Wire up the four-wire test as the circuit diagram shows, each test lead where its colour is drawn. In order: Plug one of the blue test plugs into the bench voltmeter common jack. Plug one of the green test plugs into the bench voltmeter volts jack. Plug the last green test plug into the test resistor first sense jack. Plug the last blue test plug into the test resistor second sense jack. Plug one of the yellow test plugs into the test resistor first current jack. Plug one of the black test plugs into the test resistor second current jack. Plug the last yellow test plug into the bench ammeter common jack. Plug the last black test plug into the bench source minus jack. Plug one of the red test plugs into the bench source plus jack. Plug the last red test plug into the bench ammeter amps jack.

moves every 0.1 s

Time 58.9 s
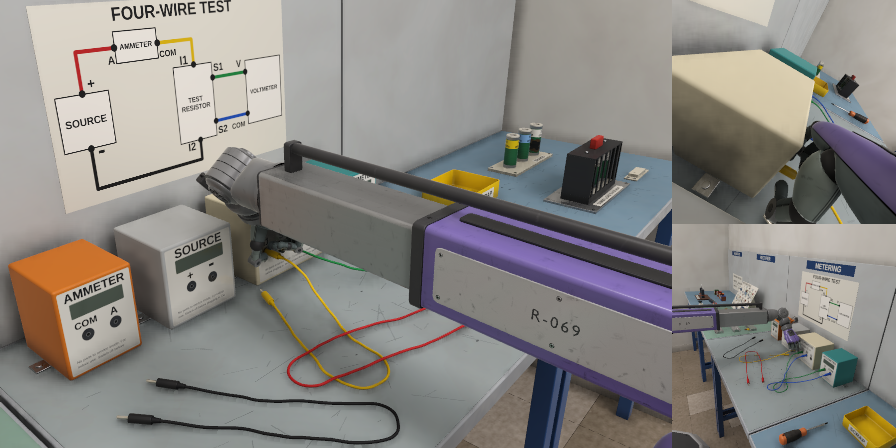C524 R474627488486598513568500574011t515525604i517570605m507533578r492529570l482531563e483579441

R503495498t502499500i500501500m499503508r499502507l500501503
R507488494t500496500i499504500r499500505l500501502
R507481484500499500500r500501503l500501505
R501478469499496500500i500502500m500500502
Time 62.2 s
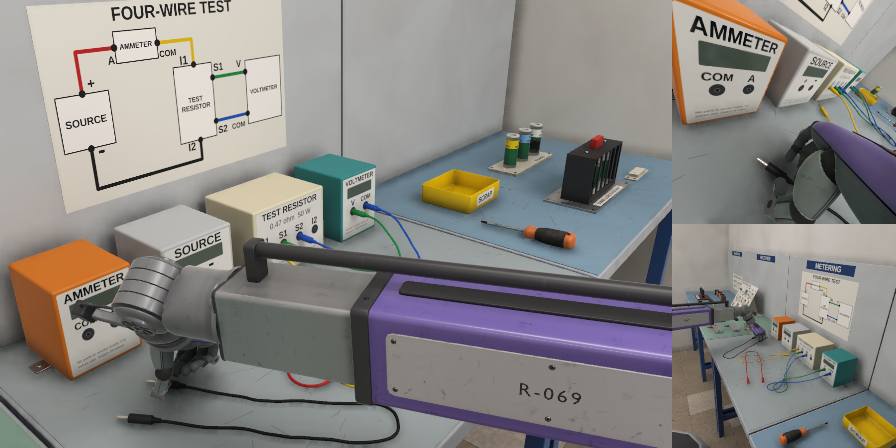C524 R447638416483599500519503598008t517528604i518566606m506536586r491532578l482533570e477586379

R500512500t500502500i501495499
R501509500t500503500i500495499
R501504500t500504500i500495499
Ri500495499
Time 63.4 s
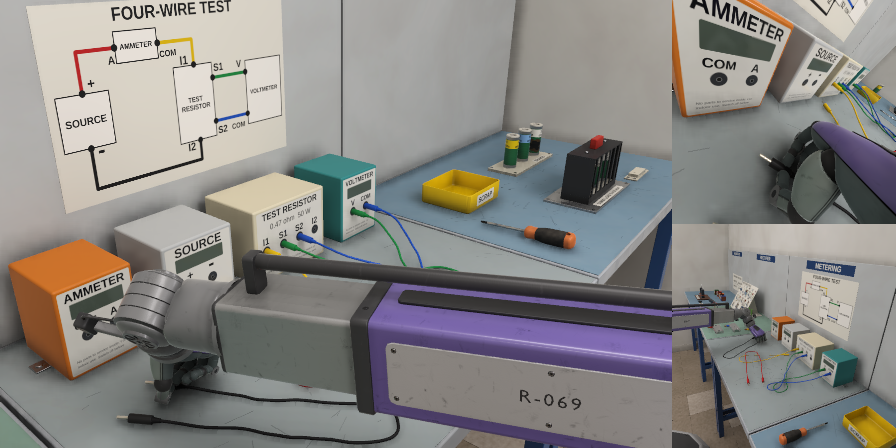C524 R447641416483599500519503598000t518536604i520555602m507534583r492531575l483531567e477589379

R501499501t503523484i504480484m500498496r500499496l502500496
R501496501m500498496r500499496l501499496
R502490500t503523483m500499496r500499496l501499496
R503479499t503523482i505480483m500499496r500499496l500499496
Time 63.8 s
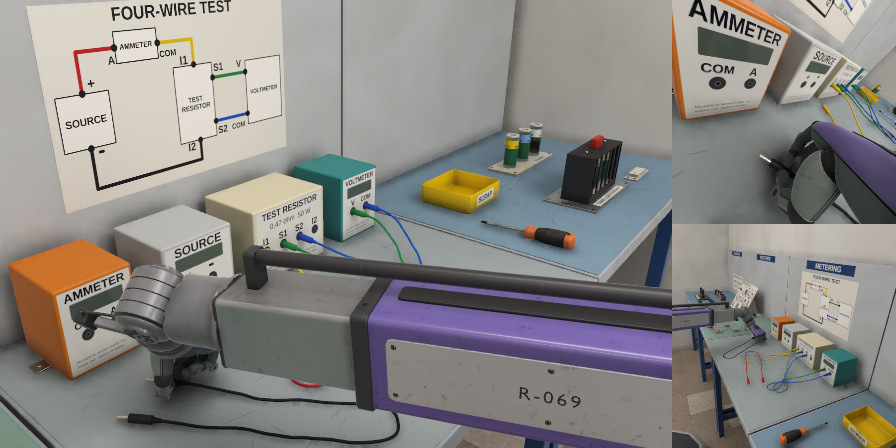C524 R447639416483599500519503598000t518537604i520555603m507532578r492530571l484530562e477588379

R506468501499501501500m500499496r500499496
R512457510497503501500m500499496r500499496l500500498
R521452522495506501500m500499496r500499496l501501498
R530461538493508501500
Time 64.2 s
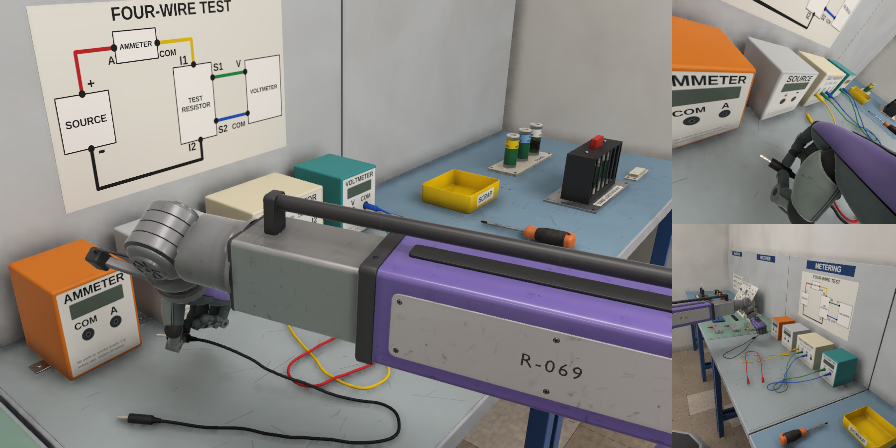C524 R453622421482598497524508597000t518537605i519555603m507531573r492528567l484530558e481574383

R537476550492509502500t503522481m500500497r500500496l500501499
R540489557492510503500
R542496559493510503500
R542499559493510503500m500501498r500501497
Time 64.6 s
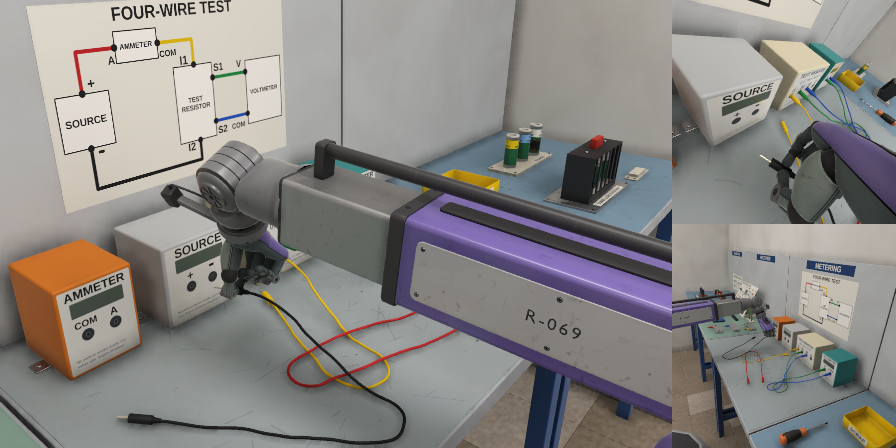C524 R469618443476597488536520591000t518537604i519556603m507531571r492528565l483531557e492567404

R542499559493510503500
R541499558493510503500
R542500558493510503500
R542500558493511504500
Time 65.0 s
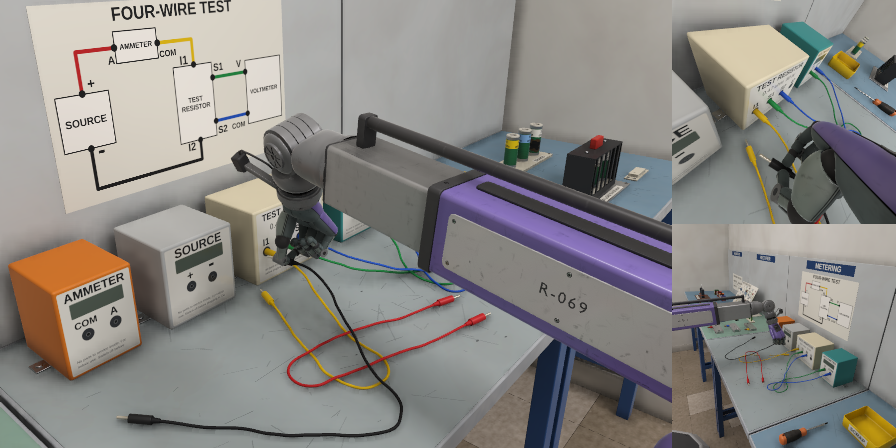C524 R485618465470594482547531583000t518538605i519556603m507532569r492529564l483531557e505566427

R542500558494511504500
R542501558494510504500
R541505557494509504500
R537512553496508504500
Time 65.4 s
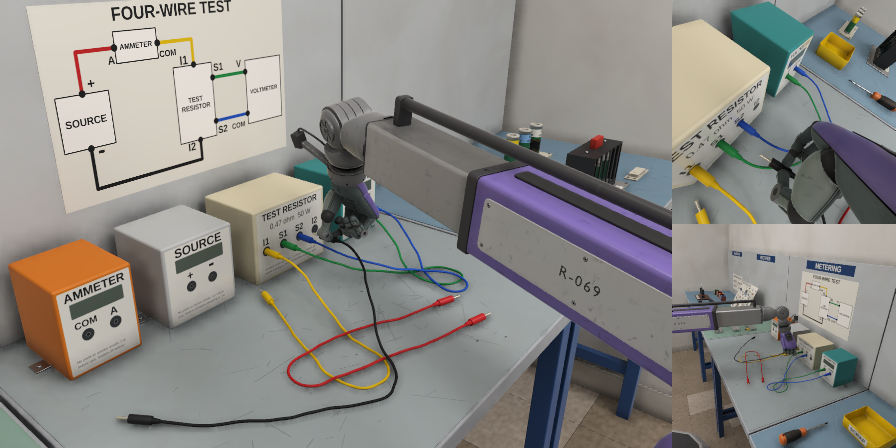C524 R502620488461590478555541573000t518538605i519556603m507532569r492529564l483531557e519565452

R530517547497506503500
R515518535
R502516524500502500500
R497510511
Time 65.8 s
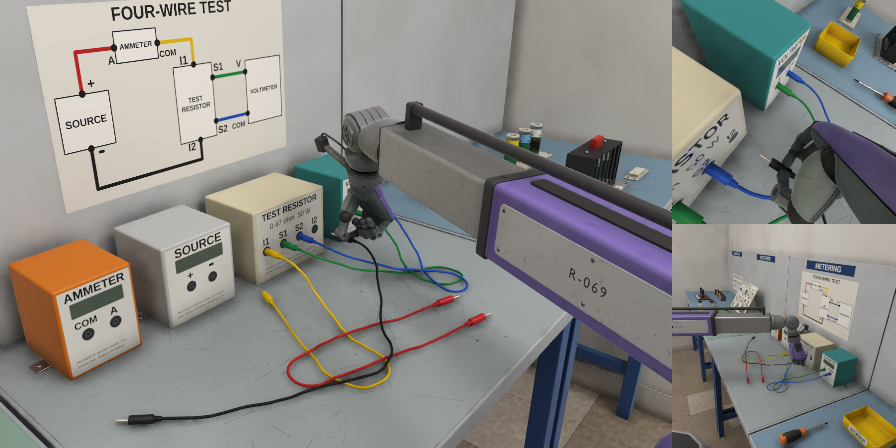C524 R507627501458588478557544569000t518538605i519556603m507532569r492529564l483531557e526571467

hold
hold
hold
hold
hold
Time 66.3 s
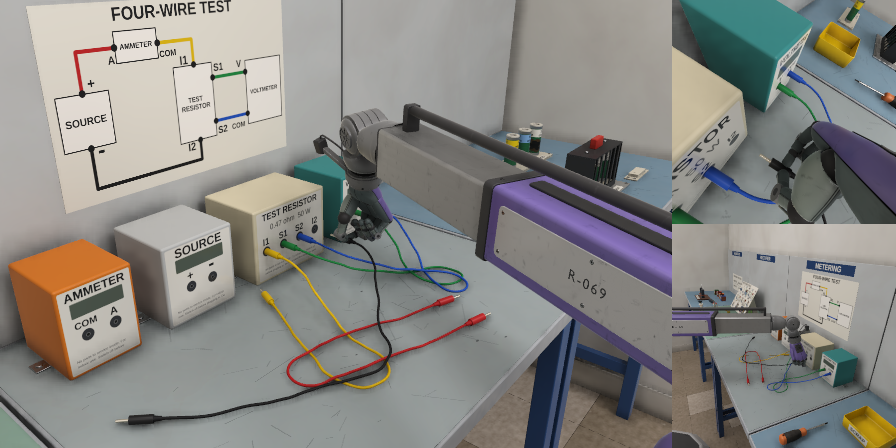C524 R507627501459589479558544569000t518538605i519556603m507532569r492529564l483531557e525572468

R499498498
Rt503522480i505479483
hold
hold
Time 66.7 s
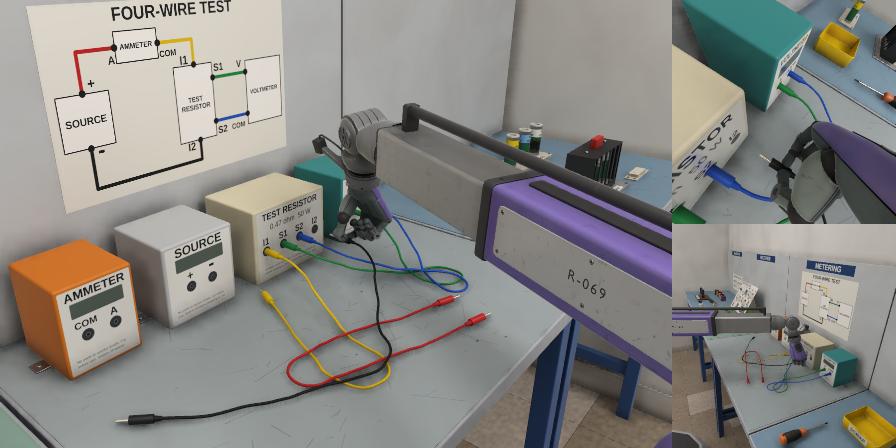C524 R506627501459589479558543569000t518538605i519556603m507532569r492529564l483531557e525572467

R498499502
R494499505
R490499508
R489499509
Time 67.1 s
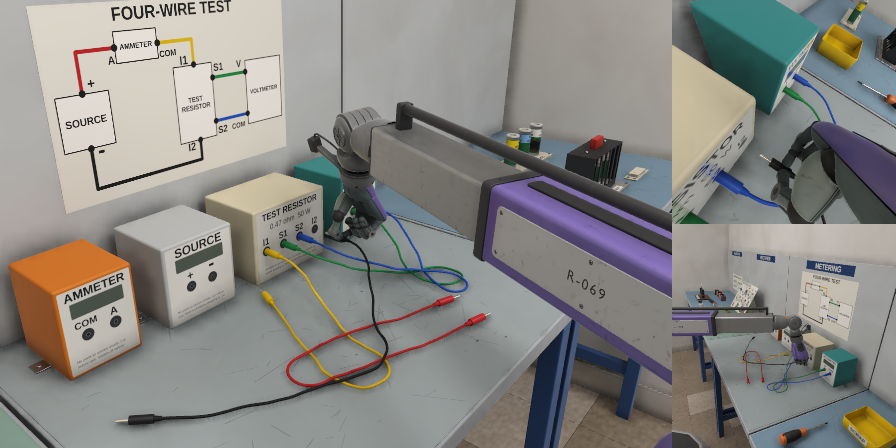C524 R504627503459589479557544569000t518538605i519556603m507532569r492529564l483531557e523572469

R490499508
R492499506
R494499505
R495499504
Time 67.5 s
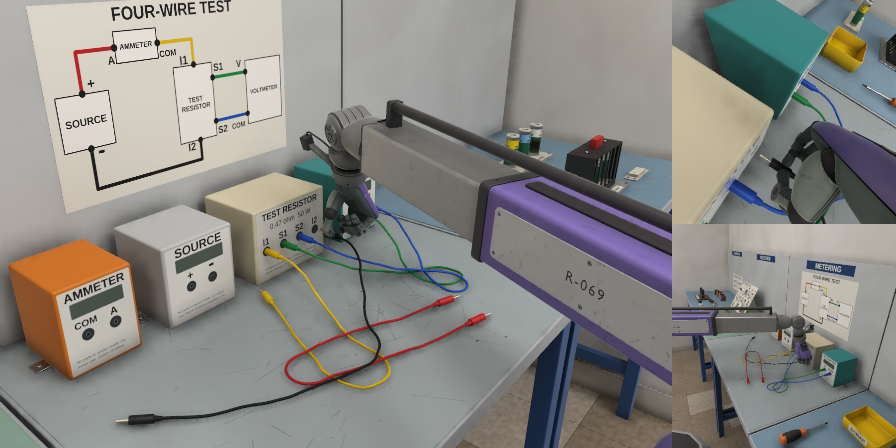C524 R501627506459589479557544569000t518538605i519556603m507532569r492529564l483531557e520572472

R495499503
R495499503
R496499503
R496499503
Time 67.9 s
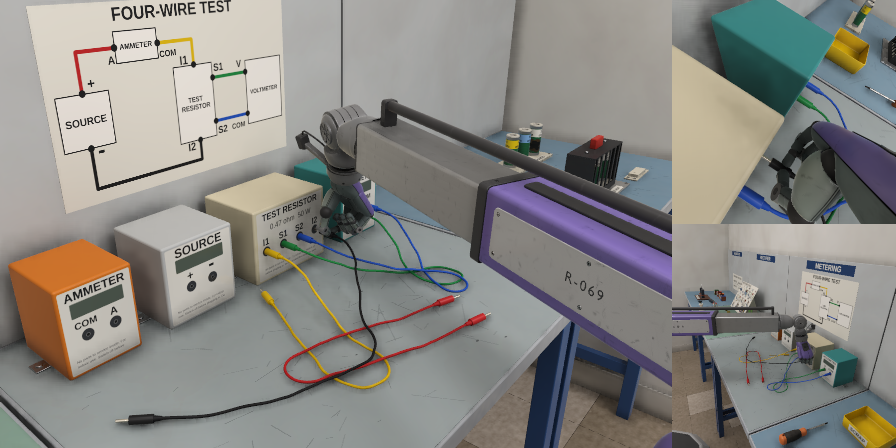C524 R499627508459589479558544569000t518538605i519556603m507532569r492529564l483531557e518572474

hold
hold
hold
R498499501
R495499503500501501500
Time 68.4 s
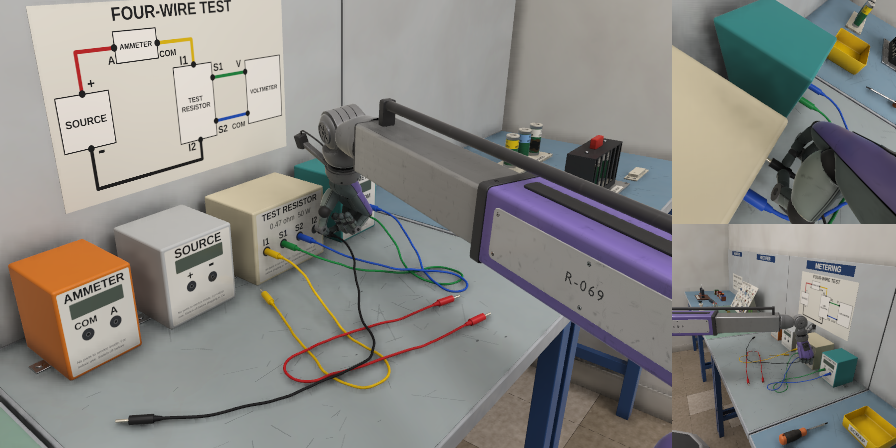C524 R498627508458588479558544569000t517538605i519556604m507532569r492529564l483531557e517572475

R493499505500502501500
R492500505500503500500t504522479i505479484
R492499505
R491500506
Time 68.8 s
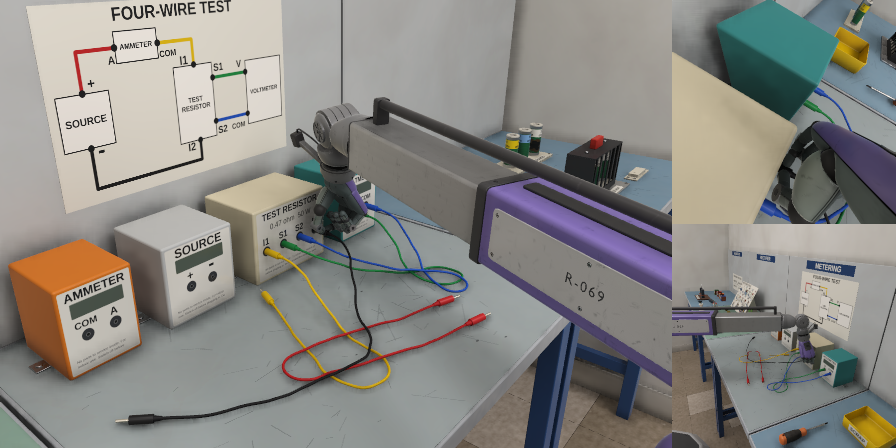C524 R496627510457588480560544567000t517538605i519556604m507532569r492529564l483531557e515572476

R491500507500501500500
R491500507t505522481i506478480
R491500507
hold
